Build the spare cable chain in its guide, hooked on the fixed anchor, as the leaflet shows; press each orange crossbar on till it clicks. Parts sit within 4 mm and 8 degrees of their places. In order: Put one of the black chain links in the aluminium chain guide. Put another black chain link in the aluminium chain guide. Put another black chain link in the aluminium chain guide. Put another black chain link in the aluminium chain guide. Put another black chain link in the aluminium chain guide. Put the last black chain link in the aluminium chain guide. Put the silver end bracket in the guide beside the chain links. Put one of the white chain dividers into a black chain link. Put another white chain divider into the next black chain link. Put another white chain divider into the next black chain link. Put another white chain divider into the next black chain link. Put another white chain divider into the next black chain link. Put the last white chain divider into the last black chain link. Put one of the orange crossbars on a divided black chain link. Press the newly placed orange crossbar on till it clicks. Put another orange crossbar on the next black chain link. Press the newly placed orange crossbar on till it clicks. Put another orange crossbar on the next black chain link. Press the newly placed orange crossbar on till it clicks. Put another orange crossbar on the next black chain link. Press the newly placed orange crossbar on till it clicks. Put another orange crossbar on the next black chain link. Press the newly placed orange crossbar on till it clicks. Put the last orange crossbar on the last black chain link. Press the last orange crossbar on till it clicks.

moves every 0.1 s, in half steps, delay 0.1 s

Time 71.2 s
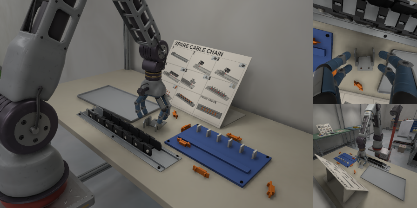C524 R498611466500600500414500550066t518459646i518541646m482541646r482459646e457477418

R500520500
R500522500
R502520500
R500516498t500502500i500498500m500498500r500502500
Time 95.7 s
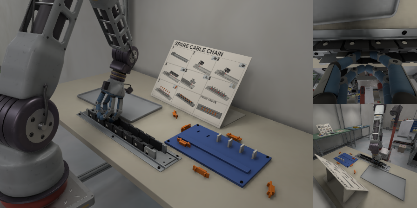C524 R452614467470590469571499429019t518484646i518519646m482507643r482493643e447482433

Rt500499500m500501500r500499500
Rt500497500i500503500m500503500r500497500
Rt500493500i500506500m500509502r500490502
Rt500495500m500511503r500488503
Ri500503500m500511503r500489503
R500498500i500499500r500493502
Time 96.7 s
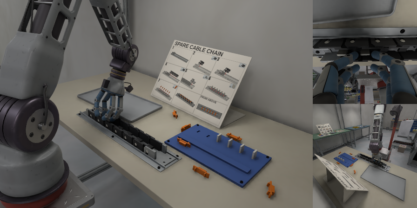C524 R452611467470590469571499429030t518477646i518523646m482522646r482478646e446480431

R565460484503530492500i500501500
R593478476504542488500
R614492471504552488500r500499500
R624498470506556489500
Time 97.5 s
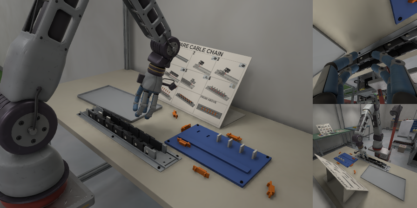C524 R491603458469595493517499401032t518476647i518524646m482524646r482476646e461477415

R632500471504558501500
R632500469504558503500
R632500469505558505500
R632500469505558507500
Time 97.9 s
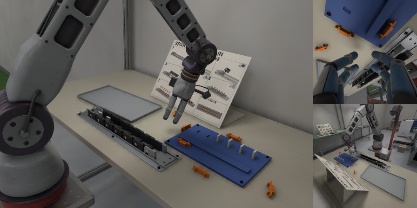C524 R519603452469595510474501403032t518476647i518524646m482524646r482476646e475482409

R630502469505556509500
R622506472504552511500
R596518478505540509500
R565530486503528507500
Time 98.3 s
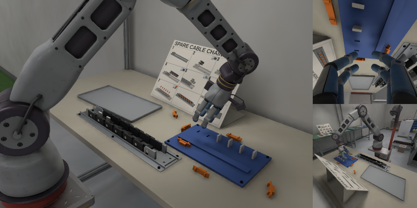C524 R546603446470592525438501422032t518476647i518524646m482524646r482476646e491492403

R531530493
R510524498500504500500
R500512500
R498506502
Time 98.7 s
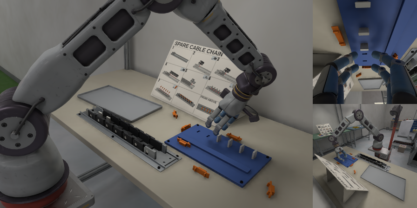C524 R555609444470591530429500430032t518476647i518524646m482524646r482476646e498498402

hold
hold
R500508500
R500516500
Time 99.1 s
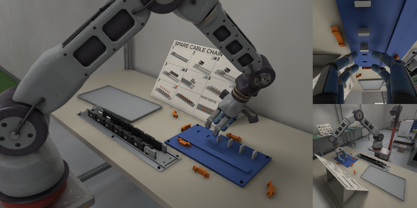C524 R555610444470591530429500430032t518476647i518524646m482524646r482476646e498498402

R500520500
R500518500t500502500i500499500m500499500r500502500
R500512500t500505500i500495500m500496500r500505500
R500506500m500492500
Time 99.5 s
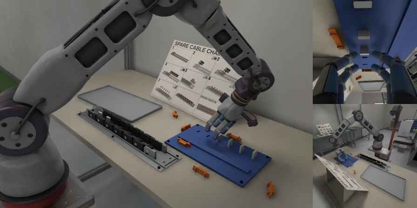C524 R555613444470591530429500430032t518477646i518524646m482524646r482476646e499500402

Rt500505500i500495500m500496500r500505500
R500502500t500505500i500495500m500496500r500505500
Ri500495500m500496500r500505500
Rt500504498i500493498m500493498r500506498
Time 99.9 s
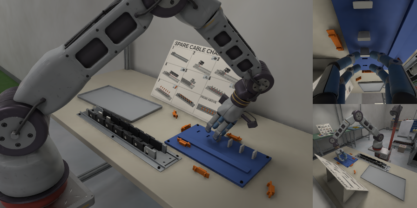C524 R555614444471591530429500430021t518483647i518519647m482518646r482482647e500500403

Rt501514493i500479490m500480491r500520491
R500496500t501523488i500468482m500470483r500530483
R500486500t500521490i500471485m500478488r500523487
R498466500500498500500t500521491i500471486m500483491r500517491
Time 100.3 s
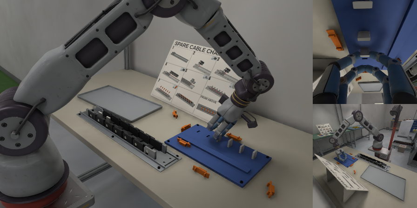C524 R555614444470591530429500430016t519484646i518516646m482505642r482495642e500500403

R490450500500496500500i500472487m500484492
R465448505499484496500t500520491r500516492
R436458510497470491500t500519491i500473487m500485492r500515492
R403474516496456489500t500517492i500474488m500486493r500514493
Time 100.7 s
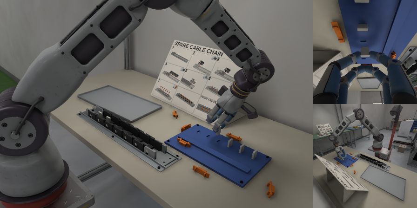C524 R552605445470591528432501427016t519485646i518517646m482505642r482495642e495495402

R380490518496444489500t500516493i500476489m500488494r500512494
R369500521495438491500i500477490m500489495r500511495
R370502519495438493500t500515494
R372500519495438495500i501478490m500490495r500510495
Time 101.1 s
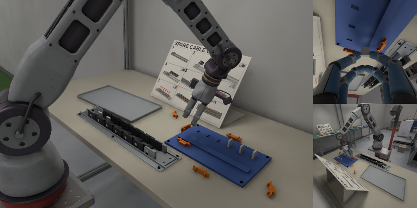C524 R528602448470594515464503407016t519485646i518517646m482505642r482494642e480484406

R372498519494436497500i501478491m500490496
R372500519494436501500t500514494i501479491m500491496r500509495
R374500517493438503500i501480492m500492496r500509496
R376500518495438507500i501481492m500492496r500508496
